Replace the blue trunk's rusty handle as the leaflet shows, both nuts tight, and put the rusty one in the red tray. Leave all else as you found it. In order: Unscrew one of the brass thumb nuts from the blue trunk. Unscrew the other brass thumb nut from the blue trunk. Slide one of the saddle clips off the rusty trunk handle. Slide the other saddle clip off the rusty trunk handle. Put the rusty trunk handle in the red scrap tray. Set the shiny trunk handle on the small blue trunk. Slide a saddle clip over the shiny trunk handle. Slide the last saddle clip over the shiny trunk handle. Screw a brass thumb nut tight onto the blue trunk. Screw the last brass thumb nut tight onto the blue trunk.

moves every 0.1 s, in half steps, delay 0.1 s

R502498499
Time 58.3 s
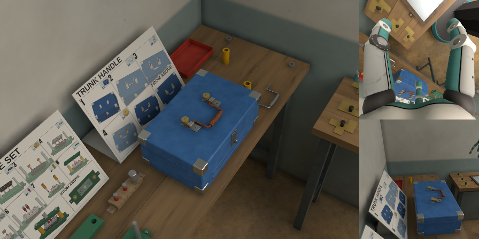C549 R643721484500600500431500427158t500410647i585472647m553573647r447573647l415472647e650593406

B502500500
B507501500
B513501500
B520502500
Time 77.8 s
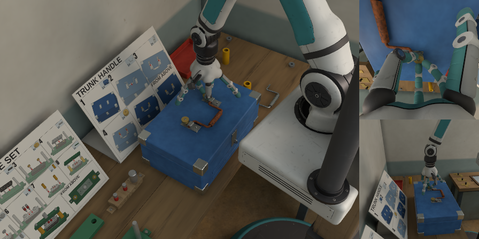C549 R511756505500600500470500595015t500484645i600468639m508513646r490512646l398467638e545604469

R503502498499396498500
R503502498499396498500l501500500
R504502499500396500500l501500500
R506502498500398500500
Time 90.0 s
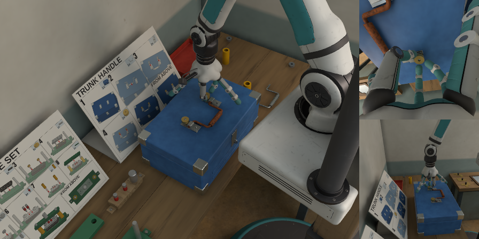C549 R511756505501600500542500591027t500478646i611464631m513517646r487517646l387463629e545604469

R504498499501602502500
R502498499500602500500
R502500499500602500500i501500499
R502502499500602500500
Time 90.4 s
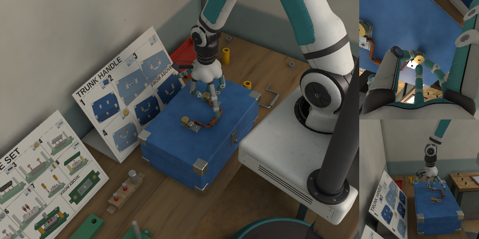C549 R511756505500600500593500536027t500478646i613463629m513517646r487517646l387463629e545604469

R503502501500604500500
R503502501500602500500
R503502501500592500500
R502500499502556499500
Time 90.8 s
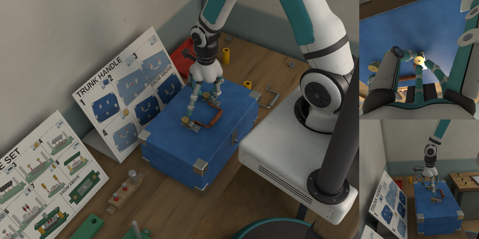C549 R511756505500600500592500461027t500478646i613463629m513517646r487517646l387463629e545605469

hold
hold
hold
Rt500501500m499499500r501499500
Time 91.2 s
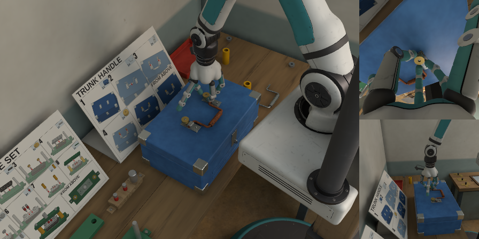C549 R511757505501600500585500447027t500478646i613463629m513517646r487517646l387463629e545605469

Rt500504500m497497500r503497500
hold
Rt500504500m497496500r503496500
Rt500499500m500500499r502496500
Rt500501499m499498499r500499499
Rt500504498i498501502m497496498r502497498l502501502
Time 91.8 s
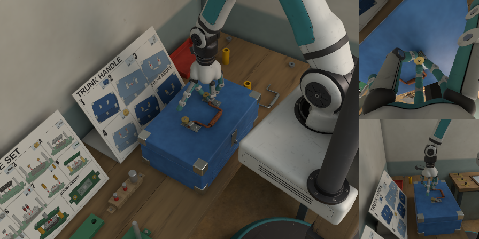C549 R511757505501600500585499447022t500481646i613463629m512516647r490514647l387463629e545605469

Rt500508497i494502505m495494497r503496497l506502505
R503498501498490501500t500506497m496495497
R503498501498454501500i494502505l506502505
R503498501500418500500i494502505l506502505
R503498501501400502500t500506497i494502505m497494497r505496497l506502505
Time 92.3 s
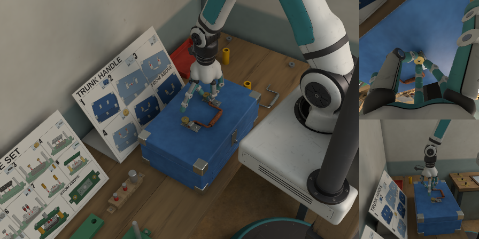C549 R511757505501600500595499468020t500482646i607466634m510515646r489514646l393466634e545605469

R502498499500396500500t500507497i494502504m497493497l506502504
R502498499500398500500i494502504r506495496l506502504
R503498501498398501500i493502504l507502504
R503498501498398501500i493502504l507502504
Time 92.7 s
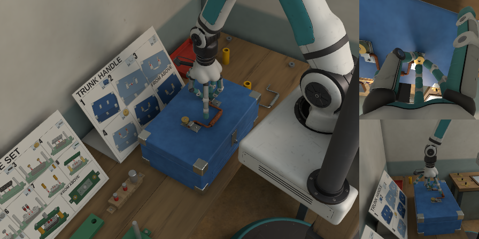C549 R511757505500600500590500543019t500483646i600468639m510515647r489514646l400468639e545605469

R502498499500398500500i493502504l507502504
R502498499500398500500i493502504m497493496l506502503
R502498499500398500500l505502503
R503500501500398500500
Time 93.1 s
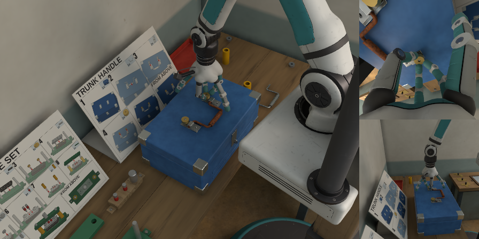C549 R511756505500600500534500594019t500483646i592470644m510515647r490514646l408470644e545604469

R502498499500396500500
R502498499498396501500
R504500499498398501500
R504500499500398500500
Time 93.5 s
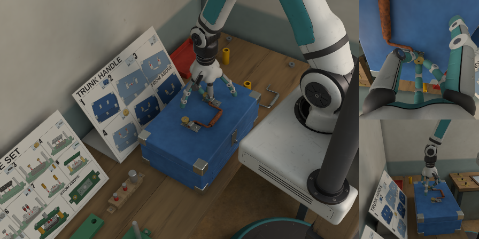C549 R511756505500600500458500591019t500483646i590471645m511514646r489514646l410471645e545604469

R502498499500398500500
R502498499500398500500
R504500499500398500500i499500500m496495497r507496496
R503500498500398500500
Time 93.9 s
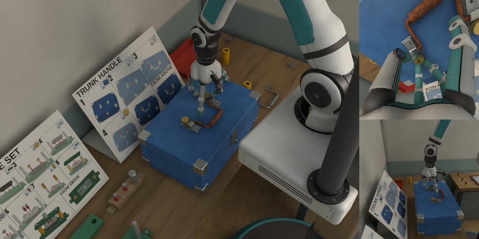C549 R511756505500600500407500536019t500483646i590471645m511514646r489514646l410471645e545604469

R502498499500398500500
R502498499500396500500
R503500501500396500500
R504500499500398500500
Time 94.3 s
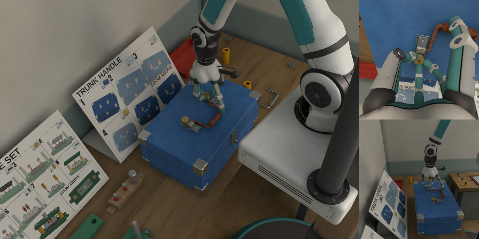C549 R511756505500600500408500460019t500483646i589471645m511514646r490514646l410471645e545604469

R503498498500398500500
R502500499500398500500
R503500501500398500500
R504500499500398500500
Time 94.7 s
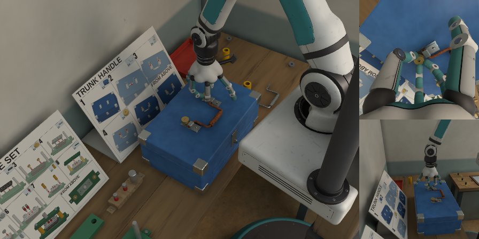C549 R511756505500600500462500408019t500483646i589471645m511514646r490514646l410471645e545604469

R504500499500398500500
R503500501500396500500
R503500501500410500500
R504500499500450500500
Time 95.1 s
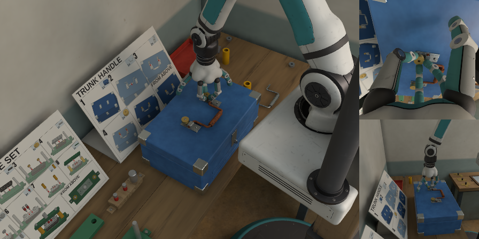C549 R511756505500600500536500407019t500483646i589471645m511514646r490514646l410471645e545604469

R503500501500484500500
hold
Rt500507496m495496497r506496497
R504498499t500505497m497497498r504497498
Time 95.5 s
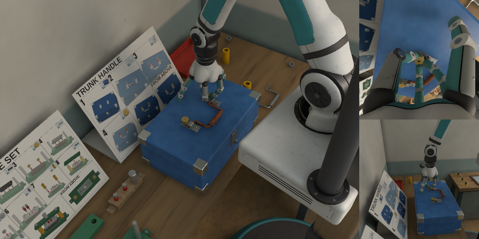C549 R511756505501600500549500413019t500483646i589471645m510514646r490514646l410471645e545605469

R504496499t500501500m499499500r501499500
R503494501500514500500t500499500m501500500r500501500
R502494499500552500500m501501500r500501500
R502496499501586502500t500499499r500501499
R503498501501600502500m501502500r499501500
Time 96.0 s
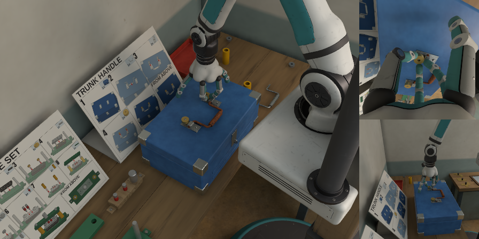C549 R511756505500600500516500401021t500481646i589471645m511515646r490515646l410471645e545604469

R503500501500602500500t500499500r499501500
R503500501500602500500
R502498499500602500500
R502498499500602500500t500499500i511496494r499501500l489496494
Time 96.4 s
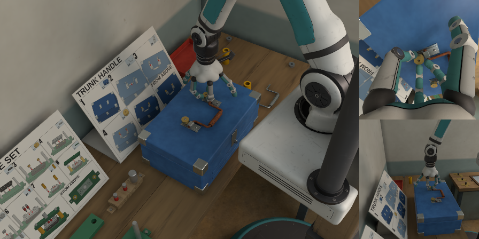C549 R511756505500600500442500418024t500480646i589471645m512516646r489516646l410471645e545604469

R503498501500602500500i515495492m500501500l487496492
R503498501500602500500t500499500i514496492l487496492
R503498501500604500500i511497492l489496492
R502498499501604502500t500499501i508498494r499501501l490497493
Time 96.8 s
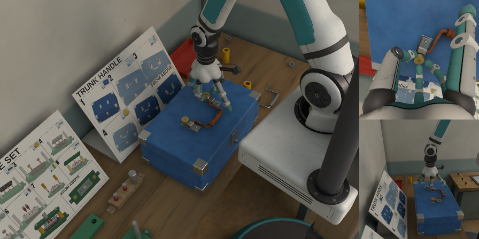C549 R511756505501600500402500482026t500479646i603466637m512517646r488517646l397467637e545604469

R502498499501602502500i509497492l492497493
R503498501500602500500l494498495
R503500501500602500500i507498494
R503500501500602500500i504499496
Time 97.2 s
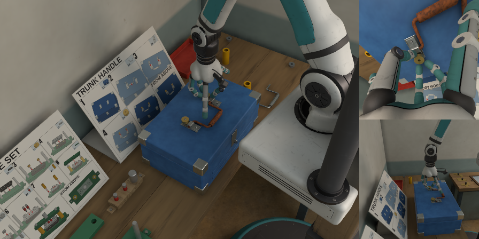C549 R511756505500600500417500556027t500478647i609464633m512517646r487518647l388464630e545604469

R502498499500602500500i504499496
R502498499500602500500
R503498501500602500500
R503498501500602500500
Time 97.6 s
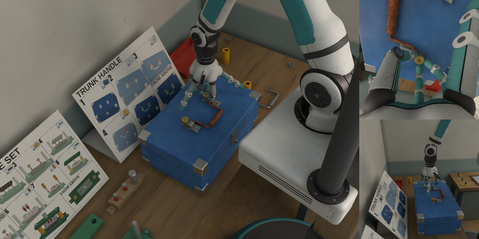C549 R511756505501600500480500598027t500478647i610465632m512517646r487518647l387464629e545604469

R503498501501602502500
R502498499501602502500
R503498498500602500500
R503500501500602500500
